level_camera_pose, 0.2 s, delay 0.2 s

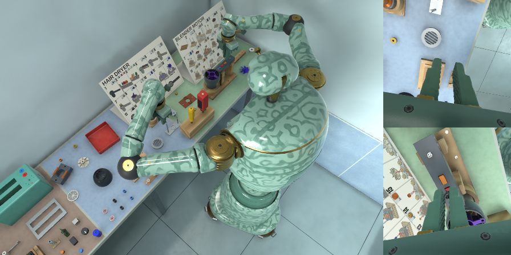R 145 1031 1038, 0 100 1, 60 0 -80, 8. L -170 982 614, 0 100 0, 75 0 -66, 18. Base. Camera 2029, -3 86 50, 100 4 0
R536758510500600501560500420008 L458745404500600500575500434018 B500500500

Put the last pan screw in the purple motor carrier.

R528758492500600500562500421007
